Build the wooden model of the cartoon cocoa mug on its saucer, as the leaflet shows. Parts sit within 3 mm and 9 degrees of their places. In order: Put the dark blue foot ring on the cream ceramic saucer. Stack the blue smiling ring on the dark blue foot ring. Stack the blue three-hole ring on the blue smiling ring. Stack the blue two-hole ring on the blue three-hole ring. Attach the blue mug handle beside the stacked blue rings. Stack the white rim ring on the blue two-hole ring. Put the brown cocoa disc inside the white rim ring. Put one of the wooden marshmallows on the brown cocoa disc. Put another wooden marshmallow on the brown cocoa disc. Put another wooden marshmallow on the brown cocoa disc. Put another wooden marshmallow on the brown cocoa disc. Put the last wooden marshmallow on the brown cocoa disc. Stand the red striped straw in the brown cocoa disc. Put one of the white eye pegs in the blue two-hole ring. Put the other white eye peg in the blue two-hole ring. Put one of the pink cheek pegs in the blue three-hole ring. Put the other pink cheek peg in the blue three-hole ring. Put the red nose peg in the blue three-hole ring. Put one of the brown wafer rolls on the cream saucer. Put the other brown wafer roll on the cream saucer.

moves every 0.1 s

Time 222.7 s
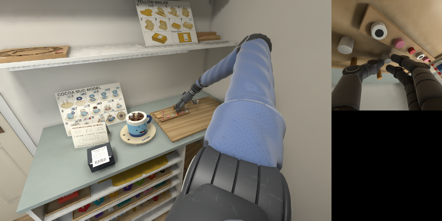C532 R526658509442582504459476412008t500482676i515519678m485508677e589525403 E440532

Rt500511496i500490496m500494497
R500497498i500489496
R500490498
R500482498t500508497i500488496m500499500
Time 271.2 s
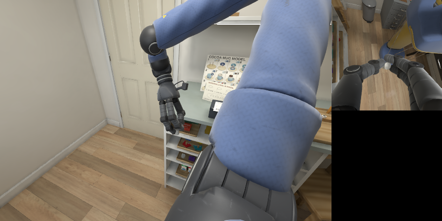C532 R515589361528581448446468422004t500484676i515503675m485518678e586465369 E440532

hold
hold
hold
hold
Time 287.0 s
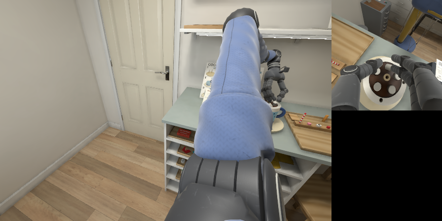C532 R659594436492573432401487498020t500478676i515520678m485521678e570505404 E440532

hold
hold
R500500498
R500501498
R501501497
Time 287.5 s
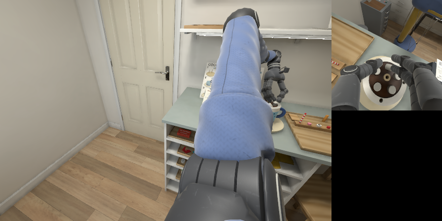C532 R659595436492573432401487498020t500478676i515520678m485521678e571505404 E440532

R502499497
R502498497
R502497498
R502498498
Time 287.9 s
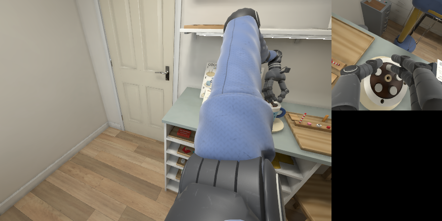C532 R660594436492573432401487498020t500478676i515520678m485521678e571506403 E440532

R502498497
hold
R501498498
R502499498
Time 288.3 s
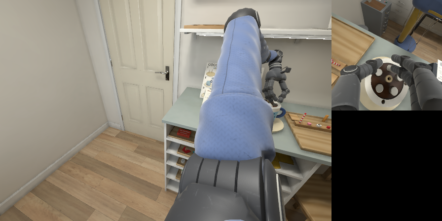C532 R660594436492573432401487498020t500478676i515520678m485521678e571506403 E440532

R502499497
R502499497
R502499498
hold
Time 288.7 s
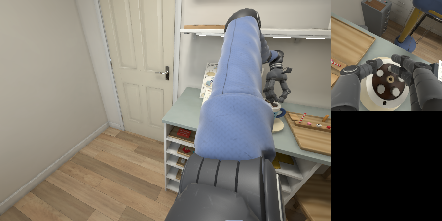C532 R661594435492573432401487498020t500478676i515520678m485521678e572506403 E440532

hold
hold
R500495498
R499493498
R495494500
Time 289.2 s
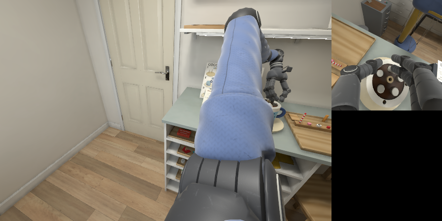C532 R661593435492573432401487498020t500478676i515520678m485521678e572505403 E440532

R491497503
R491501503
R494503502
R498504500
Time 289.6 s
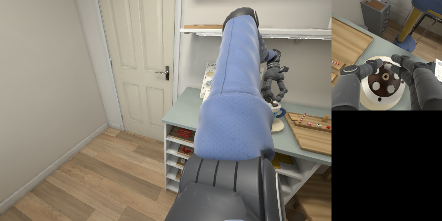C532 R658594437492573432401487498020t500478676i515520678m485521678e570505404 E440532

R500503498
R502501497
R503499497
R503499497
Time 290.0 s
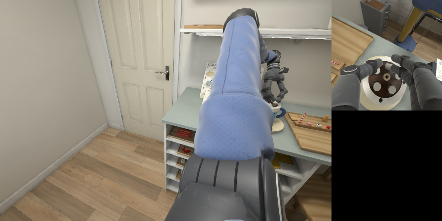C532 R658595437492573432401487498020t500478676i515520678m485521678e570506404 E440532

R503499496
R503498496
R503498497
hold
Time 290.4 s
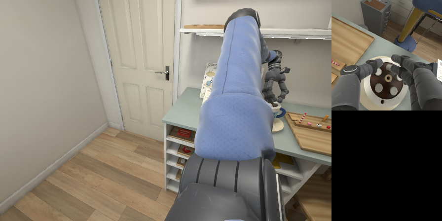C532 R660595436492573432401487498020t500478676i515520678m485521678e571506403 E440532

hold
hold
R501499498
R502499498
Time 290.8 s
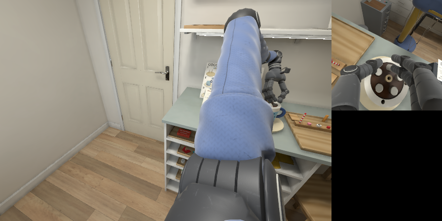C532 R660595436492573432401487498020t500478676i515520678m485521678e571506403 E440532

R503499497
hold
R502500497m500499500
R503500497
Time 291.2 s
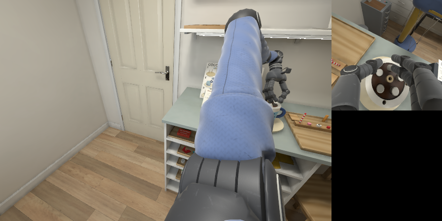C532 R661595436491573432401487498021t500478676i515520678m485522678e572506403 E440532

hold
Rm500497499
hold
R500500497500499499500m500496499
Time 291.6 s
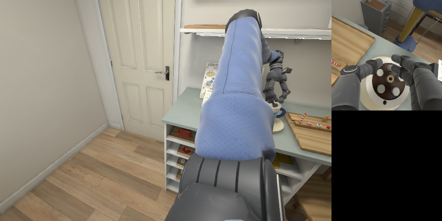C532 R661595435491573432401486498021t500478676i515520678m485523678e573506403 E440532

hold
Rm500495499
R501500498
Rm500495499
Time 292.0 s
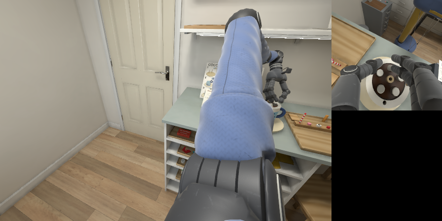C532 R661595435492573432401487497021t500478676i515520678m485522678e572506403 E440532

hold
hold
R501501497m500495499
R502502497
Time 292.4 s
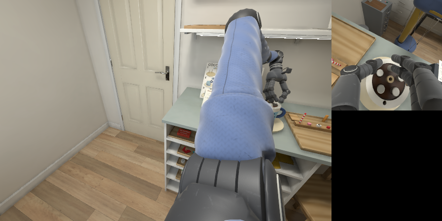C532 R662595435492573432401487497021t500478676i515520678m485522678e572506403 E440532

R503502497500501499500m500494499
R503502496
R503502496
R503502496m500493499
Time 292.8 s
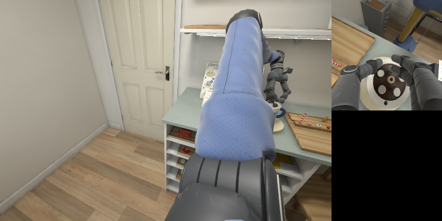C532 R662595435491573433401487498021t500478676i515520678m485522678e574507403 E440532

hold
Rm500498500
Rm500503501
R499498498m500504501
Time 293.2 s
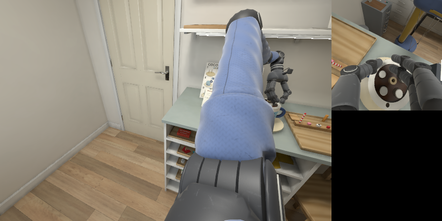C532 R663596434492573432401487498018t500478676i515520678m485517678e573506403 E440532

Rm500504501
Rm500504501
hold
Rm500504501
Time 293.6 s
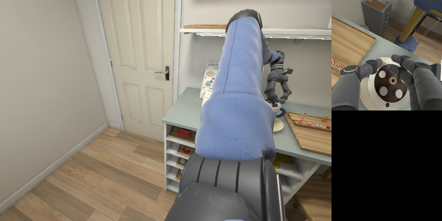C532 R663596435492573432401488498019t500478676i515520678m485519678e573506403 E440532

R500498499
R500495499m500504501
R499492499m500504500
R496489500m500501500
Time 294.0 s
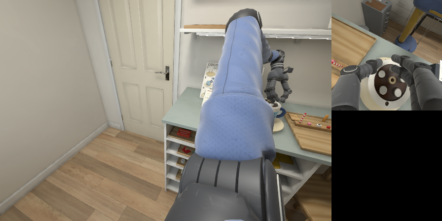C532 R662594435492573432401488498021t500478676i515520678m485523678e572506403 E440532

R494489501m500499500
R494489501m500498500
R495492501
R497495500
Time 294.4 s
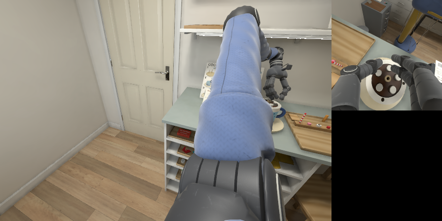C532 R660590436492573432401488498020t500478676i515520678m485521678e570504403 E440532

hold
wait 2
Rt500491504i500509503m500508503
Rt500475507i500529506m500529506
Rt500448505i500547504m500547504
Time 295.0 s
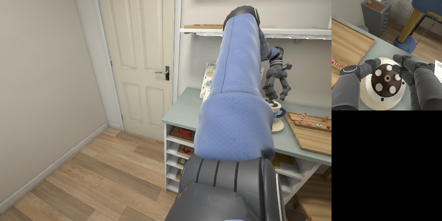C532 R660590436492573432401488498029t500473679i515525680m485525680e570504403 E440532

Rt500441497i500559497m500559497
Rt500459494m500543494
Rt500477494i500525494m500525494
Rt500490496i500509497
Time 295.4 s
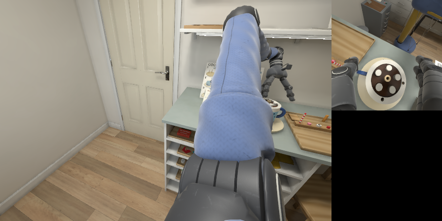C532 R660590436492573432401488498152t500412678i515587679m485587679e570504403 E440532

Rt500494498
Rt500498499
Rt500501500 B498501494
Rt500501500 B495502482
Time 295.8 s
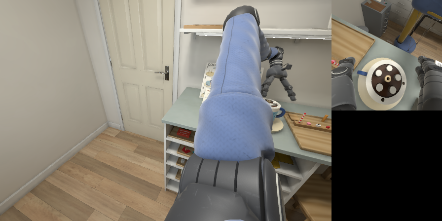C532 R660590436492573432401488498152t500407676i515590678m485590678e571504402 E440532

B492503469
R503499496500500501500 B488504456
B485505445
B483505437
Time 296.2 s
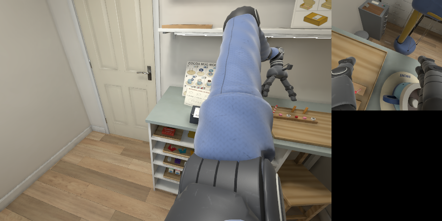C532 R661590435492573432401487498152t500408676i515590678m485590678e571504403 E440532

B482506430
R499498499 B481507427
B480507426
B481507427
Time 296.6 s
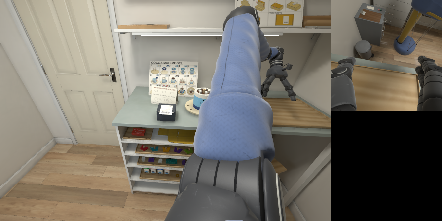C532 R660590436492573432401487498152t500408676i515590678m485590678e576504400 E440532

B483506433
B484505439
B487504452
B490503464
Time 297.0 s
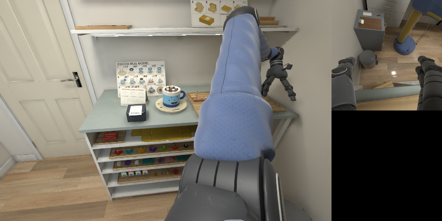C532 R660590436491573432401487498152t500408676i515590678m485590678e569504403 E440532

B494502477
B498501490
hold
hold
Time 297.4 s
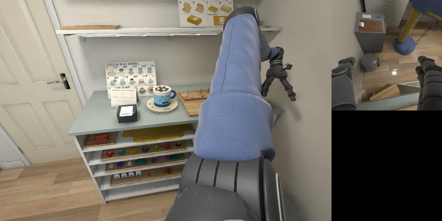C532 R660590436492573432401487498152t500408676i515590678m485590678e570504403 E440532

hold
hold
Rt500501500i500499500m500499500 B500500500
R497498500502498502500t500510500i500491500m500491500
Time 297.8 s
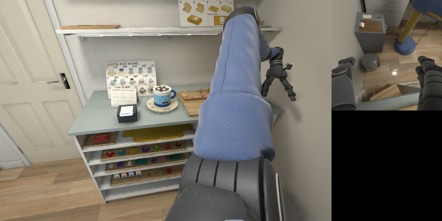C532 R660590436492573432401487498152t500408676i515590678m485590678e570504403 E440532

R493498503505496505500t500513500i500488500m500488500
R487497506508494508500t500511500i500489500m500489500
R484497509510491510500t500509499i500490499m500490499
R481497512512489512500t500507500i500489500m500489500
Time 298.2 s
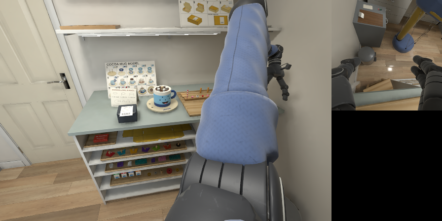C532 R655590439490578439404477487131t500422677i515576679m485576678e572495398 E440532

R479498513514488513500t500506500i500489500m500489500
R477497514516486514500t500506500i500489500m500488500
R476497514517485513500t500507500i500489500m500489500
R475497514518484512500t500507500i500489500m500489500
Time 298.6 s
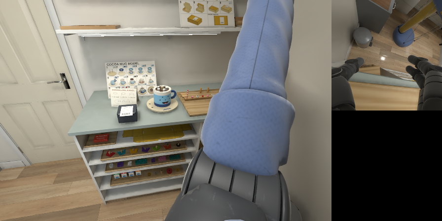C532 R645590446484587454415464461108t500431677i515562678m485561678e581481385 E440532

R475497515518484511500t500508500i500489500m500488500
R475498516519483511500t500509500i500489500m500488500e534490469
R475499516519482510500t500509500i500488496m500488495e536494469
R475499515519482508500t500509500i500488490m500488489
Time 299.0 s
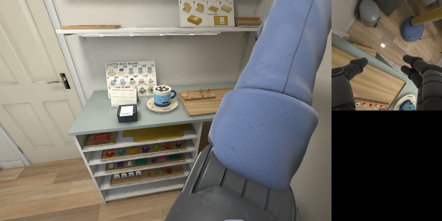C532 R635590453479593471432465435088t500439677i515550678m485549678e594472369 E440532

R474498515520482507500t500509500i500488485m500487483
R474499515520482506500t500509499i500489486m500489487
R474499515520482505500t500511492i500489491m500490492
R475500515520482503500t500512487i500490496m500490498
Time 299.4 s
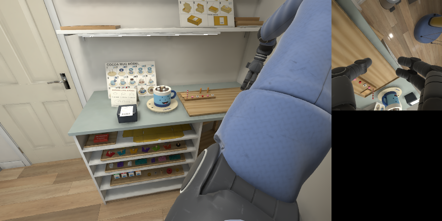C532 R623591461474596494460484410057t500453675i515533661m485532661e605468355 E440532

R475501515520482502500t500512484i500490499m500489499
R474501516521482501500t500512489i500495500m500495500
R474502516521482500500t500509494i500495500m500495500
R474502515521482499500t500507498i500496500e509502491
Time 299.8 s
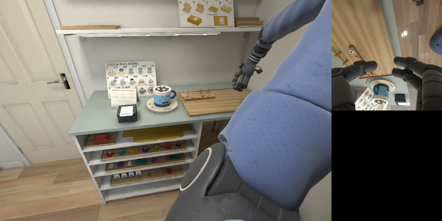C532 R611592469471595515487512402033t500468659i515524660m485523660e612468346 E440532

R474502515521482498500t500505500e507502494
R474503515521483496500t500505500e508505496
R475503515521484495500t500502500
R475503515521484494500t500506498i500496498m500496498
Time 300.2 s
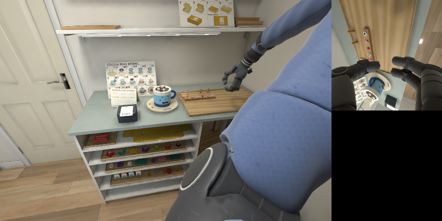C532 R600593477469588535514541410024t500474658i515521660m485521660e614467342 E440532

R474504515521484493500t500504500i500499500m500500499
R474505515521484491500t500504499i500497499m500497499
R474505515521485490500t500501501i500502501m500502501
R474505515521486489500
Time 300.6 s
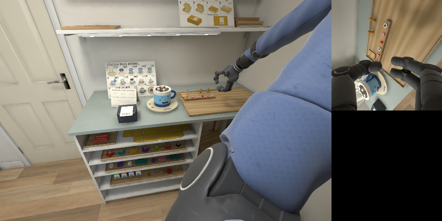C532 R589595484469578554540562433018t500478658i515518659m485519659e614467342 E440532

R474506515521487488500
R474506515521487488500
R474507515521488487500
R474508515521489485500
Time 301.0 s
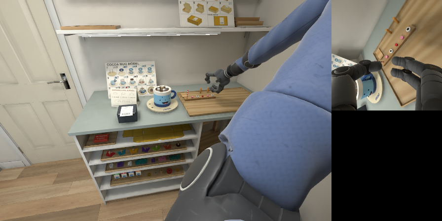C532 R578597492469564570562569464020t500478658i515520660m485520660e613470347 E440532

R474508515520490485500
R474509516520491484500
R474509516521492483500
R473510515521493482500
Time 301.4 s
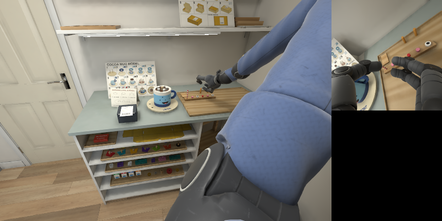C532 R568600499471550582579561490020t500478658i515520660m485520660e611476358 E440532

R474511515520494482500
R473512516520495482500
R473513516520496481500
R474514516519498481500
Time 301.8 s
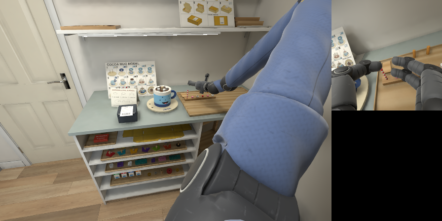C532 R555604507475529592593533515020t500478658i515520660m485520660e608487371 E440532

R476516515518499482500
R478517513516499484500
R482519510514500486500
R489517506510501490500
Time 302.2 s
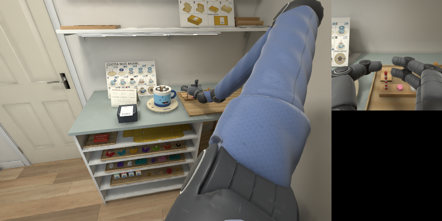C532 R546610513478514597598508520020t500478658i515520660m485520660e604503385 E440532

R494515502505500495500
R498509500502500498500
hold
hold
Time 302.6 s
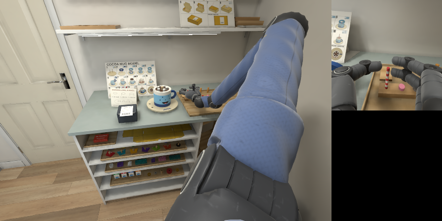C532 R544615514480509598598500520020t500478658i515520660m485520660e602509389 E440532

hold
hold
hold
R502499499
hold
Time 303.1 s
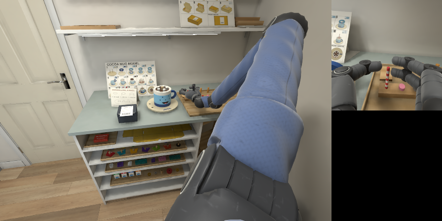C532 R544616515480509598598500520020t500478658i515520660m485520660e602509390 E440532

hold
R501505499501500500500
R502513500
R502515500e502522508
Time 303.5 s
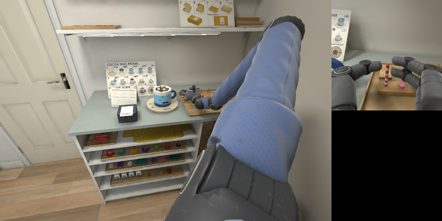C532 R545619515480509598598500520020t500478658i515520660m485520660e602513391 E440532

R501510500
R500505498
R500500498
hold
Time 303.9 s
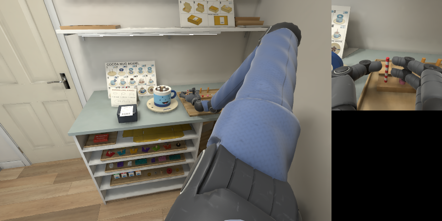C532 R545622515480508598598500520020t500478658i515520660m485520660e603516392 E440532

hold
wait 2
Rt500505500i500495500m500495500
hold
Rt500505500i500495500m500495500
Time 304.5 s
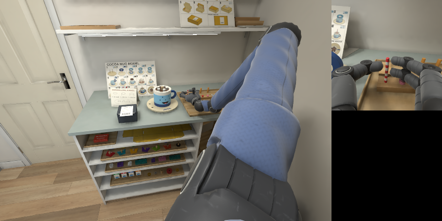C532 R545622515480508598598500520016t500480658i515519660m485518660e603516392 E440532

Rt500503500i500495500m500495500
Rt500503500i500495500m500495500
Rt500503500i500495500m500495500
Rt500504500i500495500m500495500
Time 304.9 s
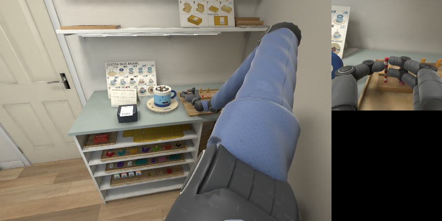C532 R545622515480508598598500520005t500484659i515513660m485512660e603516392 E440532

Rt500504500i500495500m500495500
Rt500504500
Rt500500499i500499499m500499499
Rt500502497i500498497m500497497
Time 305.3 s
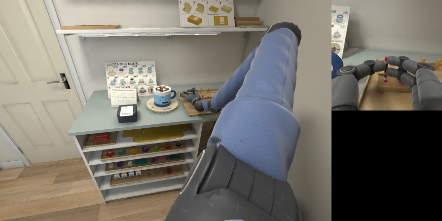C532 R545622515480508598598500520000t500487660i515509661m485510661e603516392 E440532

Rt500503496i500497497
R500496498t500504497
R500492498i500497499m500496498
R500488498
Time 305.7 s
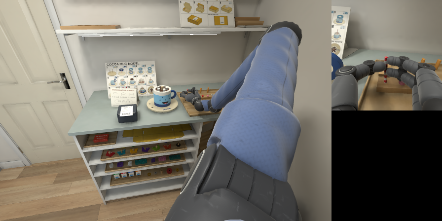C532 R545622515480508598598500520001t500486658i515509660m485510660e603515392 E440532

R500488498
R501487499
R501484499
R501485499
